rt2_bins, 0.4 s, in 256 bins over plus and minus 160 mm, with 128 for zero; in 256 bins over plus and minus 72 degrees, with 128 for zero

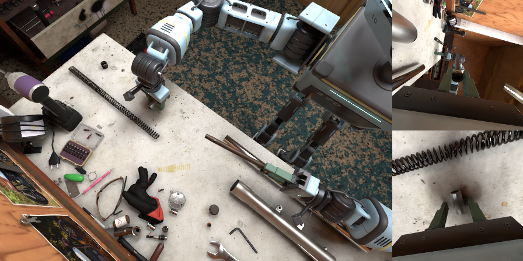R 497 -547 12, 1 1 -100, -3 -100 -1, 46. L 503 -108 153, 17 -98 5, -1 5 100, 25. Camera 742 -214 779, -31 -18 -94, -61 79 5

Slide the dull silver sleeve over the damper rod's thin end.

0 128 128 127 128 128 128 240 128 128 128 128 128 128 255
